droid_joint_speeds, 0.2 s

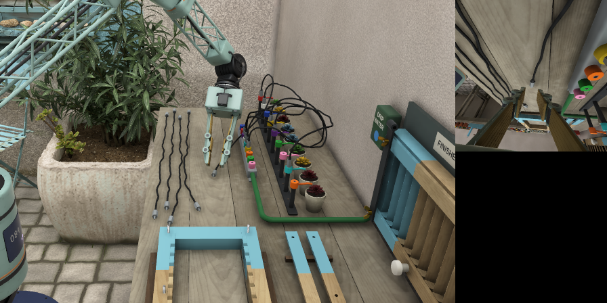R joints -27 48 90 -34 77 -32, 748 154 56, -16 -69 -71, 97 -23 0, 35. Torso joints 38. Base. Camera 659 -1164 756, 9 89 -45, 100 -7 5

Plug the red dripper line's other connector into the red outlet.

[0.00, 0.04, 0.01, -0.01, -0.04, 0.03, 0.87, 0.000, 0.000, 0.000, 0.00]
